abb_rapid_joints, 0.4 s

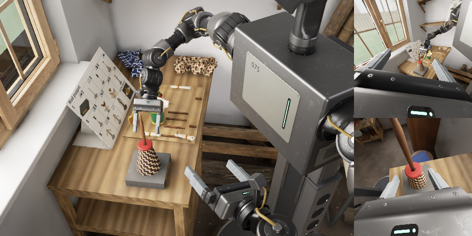R joints -33 66 9 114 -40 9 -140, 361 -392 954, 44 62 -64, 82 -57 1, 76. L joints 35 52 -14 139 -45 20 -116, 379 128 1304, 7 -100 -7, -92 -4 -39, 110. Torso joints 871. Base. Camera 641 552 1941, -29 -66 -69, -90 44 -5
T_ROB_R: MoveAbsJ [-33.0,66.1,9.1,114.4,-40.0,8.6,-140.4], vmax, fine, tool0;
T_ROB_R: g_MoveTo 76.2;
T_ROB_L: MoveAbsJ [34.6,52.2,-13.7,139.4,-44.8,19.8,-115.9], vmax, fine, tool0;
T_ROB_L: g_MoveTo 110.0;
Set_torso [871.0];
Set_base [0.0,0.0,0.0];

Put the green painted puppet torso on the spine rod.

T_ROB_R: MoveAbsJ [-44.5,66.9,21.7,116.2,-40.5,11.9,-139.4], vmax, fine, tool0;
T_ROB_R: g_MoveTo 80.2;
T_ROB_L: MoveAbsJ [34.5,52.3,-13.6,139.5,-44.7,19.8,-115.9], vmax, fine, tool0;
Set_base [-0.2,0.0,0.0];
